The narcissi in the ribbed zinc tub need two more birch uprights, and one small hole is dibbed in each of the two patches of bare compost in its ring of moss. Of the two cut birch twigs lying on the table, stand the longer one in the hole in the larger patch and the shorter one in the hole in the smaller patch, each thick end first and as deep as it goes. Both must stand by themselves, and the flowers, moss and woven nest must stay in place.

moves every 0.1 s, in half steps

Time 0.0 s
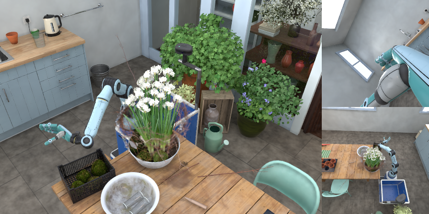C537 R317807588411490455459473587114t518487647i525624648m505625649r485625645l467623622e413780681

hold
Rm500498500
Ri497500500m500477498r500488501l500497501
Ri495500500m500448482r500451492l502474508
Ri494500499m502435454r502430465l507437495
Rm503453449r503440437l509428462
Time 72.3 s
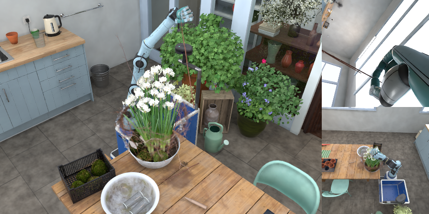C537 R527659663455485412587470461000t521546628i523561630m508553575r488551567l474550561e464761735

R464508511506514503500
R462512512507516505500
R466516511509516505500
R472520508511516506500
R477526503512516504500
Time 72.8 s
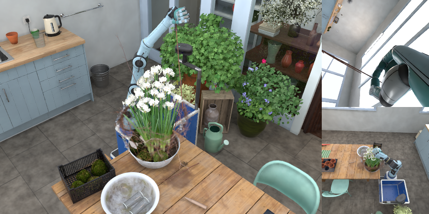C537 R520661665447488416583475450000t521546628i523561630m508553575r488551567l474550561e462761736

R484532496514516504500
R493540491514516504500
R500544484514514504500
R505548479512512504500
R508546473512512504500
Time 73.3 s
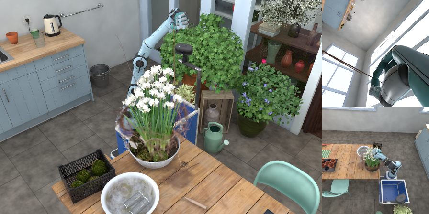C537 R518670663438493422578483440000t521546628i523561630m508553575r488551567l474550561e463761736

R512548472510510501500
R515546470510510501500
R513546470510510500500
R515544470508508501500
R515544470508508499500
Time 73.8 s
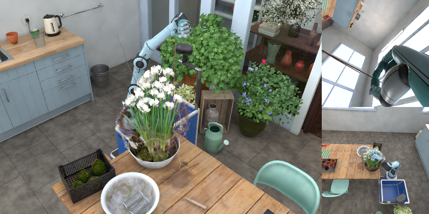C537 R520680657433497426574488433000t521546628i523561630m508553575r488551567l474550561e465761734

R510536475506506499500
R509528483504506499500
R503514490
R503506496
hold
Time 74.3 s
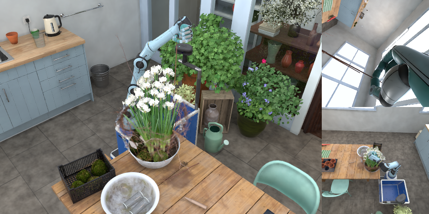C537 R521685654430500429571490430000t521546628i523561630m508553575r488551567l474550561e465761733

hold
hold
R502498510498500502500t504520488i504482488r500500499
R503494523496500501500
R506492539492502501500
R504488551488504500500
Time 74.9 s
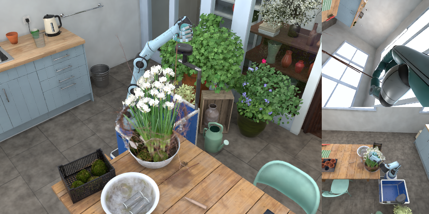C537 R522684657430498429571489430000t521546628i523561630m508553575r488551567l474550560e465761734

R505488559486504500500
R501486561486506500500
R499486561486506498500
R497488560486508496500
R495488562484508496500
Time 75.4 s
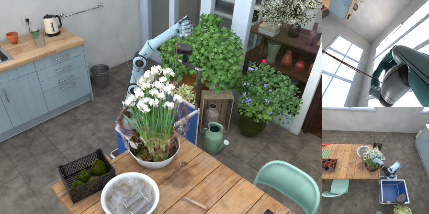C537 R522681669427491432568481430000t521546628i523561630m508553575r488551567l474550560e462760737

R491486561485508494500
R489486561485508494500
R489486559485508494500
R489484559485506494500
R489480559485504494500
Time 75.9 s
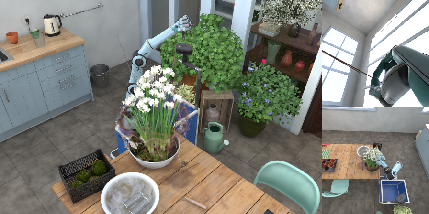C537 R520678683424488436564470429000t521546628i523561630m508553575r488551567l474550560e460760740

R490474555484502496500
R492466551486498500500
R500460540489492504500
R506456529492486511500
R516458517496482516500
